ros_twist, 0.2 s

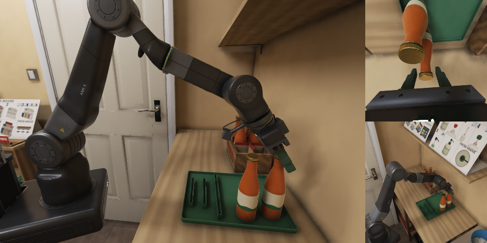R 662 -310 181, 52 -24 -82, 42 91 0, 48. Base. Camera 281 -590 414, 31 90 -29, 94 -33 -1

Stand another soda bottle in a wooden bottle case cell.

twist: {linear: {x: -0.002, y: 0.001, z: -0.015}, angular: {x: 0.00, y: 0.00, z: 0.00}}
gripper: {position: 0.048}
cmd_vel: {linear: {x: 0.000, y: 0.000}, angular: {z: 0.00}}
